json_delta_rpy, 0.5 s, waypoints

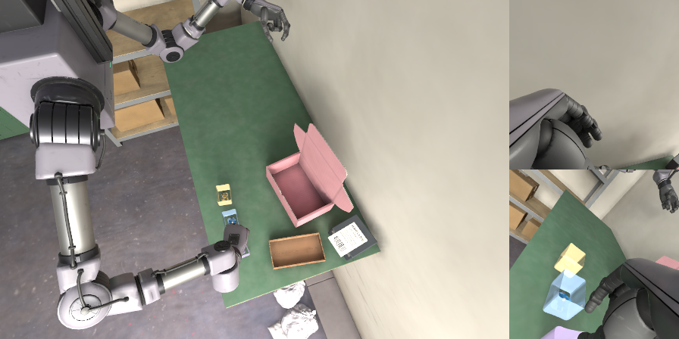R 292 -383 91, 15 16 -98, 27 94 20, 12, tips 15 27 125, 22 66 126, 5 44 74, -11 40 66, -27 38 59. L 599 189 391, 0 -81 -59, -100 0 0, 31, tips 15 -24 124, 23 -70 125, 5 -70 125, -11 -40 66, -27 -37 59. Base. Camera 332 -619 1057, 8 44 -90, 97 -25 -3

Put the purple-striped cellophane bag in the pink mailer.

{"right": {"position": {"x": -1.0, "y": 0.0, "z": -41.8}, "rotation": {"roll": 0.1, "pitch": 0.4, "yaw": -0.9}, "thumb": {"thumb_x": 0.1, "thumb_y": -0.1, "thumb_z": 0.2}, "index": {"index_x": -0.1, "index_y": 0.2, "index_z": 0.0}, "middle": {"middle_x": 0.0, "middle_y": 0.0, "middle_z": 0.1}, "ring": {"ring_x": 0.0, "ring_y": -0.2, "ring_z": 0.3}}, "left": {"position": {"x": -0.1, "y": 0.1, "z": 0.0}, "thumb": {"thumb_x": 0.1, "thumb_y": 0.2, "thumb_z": 0.0}, "index": {"index_x": 0.0, "index_y": -0.6, "index_z": 0.6}, "middle": {"middle_x": 0.0, "middle_y": 0.0, "middle_z": 0.2}, "ring": {"ring_x": 0.0, "ring_y": 0.0, "ring_z": -0.6}, "little": {"little_x": 0.0, "little_y": 0.0, "little_z": -0.6}}}
